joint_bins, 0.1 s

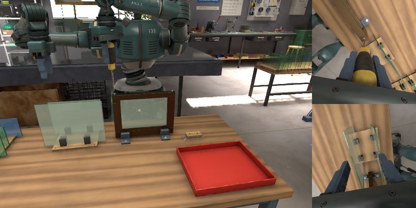R joints 103 78 -81 110 -79 110 -55, 373 -386 1072, 0 0 -100, -100 1 0, 57. L joints 115 -13 -86 66 112 -99 -58, 390 -142 1120, 2 3 -100, 66 -75 -1, 29. Torso joints 379. Base. Camera 1179 -109 1279, -90 16 -41, 18 98 1

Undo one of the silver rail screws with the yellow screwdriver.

128 128 128 128 128 129 128 131 132 127 123 125 134 130 169 3 127 128 128 128
